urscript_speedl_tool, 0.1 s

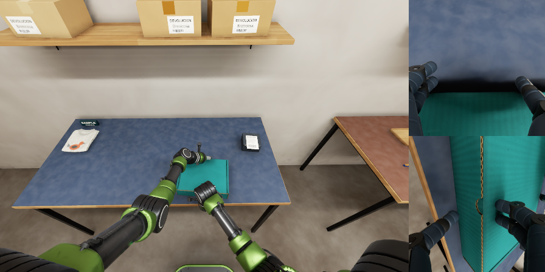R 3 891 384, -1 76 64, -1 -64 76, 50, tips 0 -34 146, 12 33 147, -12 33 146. L -25 880 622, 6 77 64, 99 5 -16, 110, tips 0 64 146, 12 -63 146, -12 -63 147. Base. Head 0 48. Camera 953, 0 74 67, 100 0 0

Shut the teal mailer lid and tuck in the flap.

speedl(in_tool([0.000, 0.000, 0.000, 0.00, 0.00, 0.00]), a=5) # right
rq_move(156) # right
set_thumb([0.000, 0.000, 0.000]) # right
set_index([0.000, 0.000, 0.000]) # right
set_middle([0.000, 0.000, 0.000]) # right
speedl(in_tool([0.000, 0.000, 0.000, 0.00, 0.00, 0.00]), a=5) # left
rq_move(33) # left
set_thumb([0.000, 0.000, 0.000]) # left
set_index([0.000, 0.000, 0.000]) # left
set_middle([0.000, 0.000, 0.000]) # left
set_base([0.000, 0.000, 0.00])
set_head([0.00, 0.00])
